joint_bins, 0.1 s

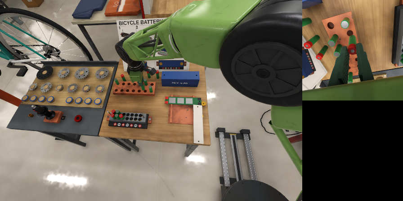R joints -1 47 79 0 54 -39, 995 13 111, 0 0 -100, -64 77 0, 17. Torso joints 560. Camera 595 225 727, 41 -25 -88, -69 -71 -12

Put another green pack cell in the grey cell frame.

123 126 129 128 129 133 25 128
